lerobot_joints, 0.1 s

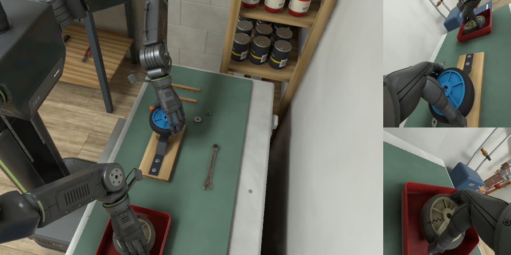R joints 110 53 -138 122 -133 76 -54, 475 -299 46, 2 -1 -100, 69 -72 2, 81, tips 13 -21 98, 18 98 99, 4 98 101, -10 96 99, -24 90 84. L joints 103 42 -113 121 66 -42 46, 462 51 110, -4 -3 -100, -71 71 1, 81, tips 14 22 98, 18 -96 100, 3 -97 102, -10 -94 100, -24 -90 85. Torso joints 723. Base. Camera 636 -547 886, -9 60 -79, 98 21 5
{"right_j1.pos": 110.2, "right_j2.pos": 53.5, "right_j3.pos": -137.6, "right_j4.pos": 121.7, "right_j5.pos": -132.6, "right_j6.pos": 76.0, "right_j7.pos": -53.6, "right_grip.pos": 100, "right_thumb_x.pos": 13.3, "right_thumb_y.pos": -20.5, "right_thumb_z.pos": 98.2, "right_index_x.pos": 17.7, "right_index_y.pos": 97.8, "right_index_z.pos": 99.3, "right_middle_x.pos": 3.9, "right_middle_y.pos": 98.1, "right_middle_z.pos": 101.3, "right_ring_x.pos": -10.5, "right_ring_y.pos": 95.6, "right_ring_z.pos": 99.4, "right_little_x.pos": -23.8, "right_little_y.pos": 89.8, "right_little_z.pos": 84.3, "left_j1.pos": 102.7, "left_j2.pos": 42.1, "left_j3.pos": -113.5, "left_j4.pos": 120.5, "left_j5.pos": 65.8, "left_j6.pos": -41.9, "left_j7.pos": 46.3, "left_grip.pos": 100, "left_thumb_x.pos": 13.5, "left_thumb_y.pos": 21.7, "left_thumb_z.pos": 97.9, "left_index_x.pos": 17.8, "left_index_y.pos": -96.3, "left_index_z.pos": 100.1, "left_middle_x.pos": 3.3, "left_middle_y.pos": -97.0, "left_middle_z.pos": 101.8, "left_ring_x.pos": -10.3, "left_ring_y.pos": -94.3, "left_ring_z.pos": 100.5, "left_little_x.pos": -24.0, "left_little_y.pos": -89.7, "left_little_z.pos": 84.6, "t1.pos": 722.8, "forward.pos": 0.0, "left.pos": 0.0, "turn_left.pos": 0.0}

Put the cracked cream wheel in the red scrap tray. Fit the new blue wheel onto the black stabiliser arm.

{"right_j1.pos": 108.7, "right_j2.pos": 53.0, "right_j3.pos": -137.7, "right_j4.pos": 121.0, "right_j5.pos": -133.8, "right_j6.pos": 75.4, "right_j7.pos": -52.7, "right_grip.pos": 100, "right_thumb_x.pos": 9.9, "right_thumb_y.pos": -7.9, "right_thumb_z.pos": 102.3, "right_index_x.pos": 15.9, "right_index_y.pos": 84.3, "right_index_z.pos": 104.0, "right_middle_x.pos": 5.5, "right_middle_y.pos": 86.6, "right_middle_z.pos": 104.0, "right_ring_x.pos": -9.6, "right_ring_y.pos": 90.1, "right_ring_z.pos": 101.2, "right_little_x.pos": -23.7, "right_little_y.pos": 89.8, "right_little_z.pos": 84.3, "left_j1.pos": 100.0, "left_j2.pos": 41.8, "left_j3.pos": -114.1, "left_j4.pos": 120.0, "left_j5.pos": 61.8, "left_j6.pos": -41.0, "left_j7.pos": 48.0, "left_grip.pos": 100, "left_thumb_x.pos": 9.7, "left_thumb_y.pos": 9.9, "left_thumb_z.pos": 102.1, "left_index_x.pos": 16.0, "left_index_y.pos": -84.7, "left_index_z.pos": 103.9, "left_middle_x.pos": 5.0, "left_middle_y.pos": -89.2, "left_middle_z.pos": 103.4, "left_ring_x.pos": -9.3, "left_ring_y.pos": -85.3, "left_ring_z.pos": 103.4, "left_little_x.pos": -24.0, "left_little_y.pos": -89.7, "left_little_z.pos": 84.6, "t1.pos": 722.9, "forward.pos": 0.0, "left.pos": 0.0, "turn_left.pos": 0.0}
